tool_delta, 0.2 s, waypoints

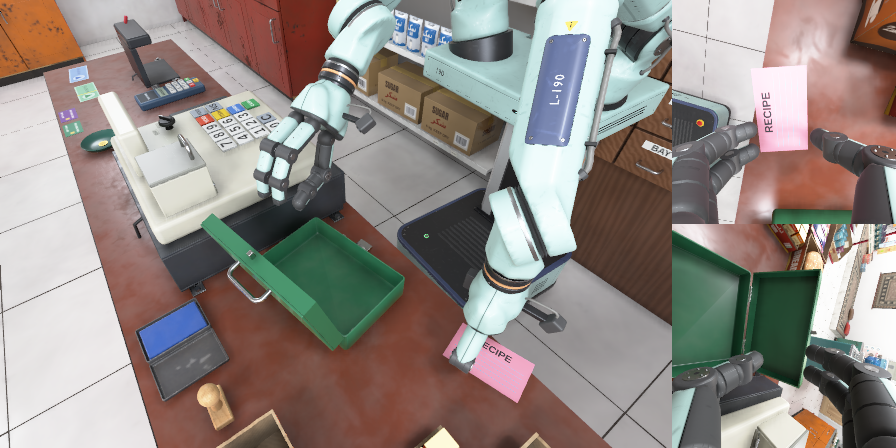R -95 388 447, -44 65 -61, -38 -76 -53, 54, tips 0 -39 177, 15 37 178, -15 37 178. L 198 588 291, -1 100 0, -63 -1 -78, 65, tips 0 45 172, 15 -43 174, -15 -44 173. Camera 625, -4 72 69, 100 5 0

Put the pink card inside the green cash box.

R460451412502500499501t500500500i500500501m500500500 L498499517500500500501t500500500i500501500m500500500
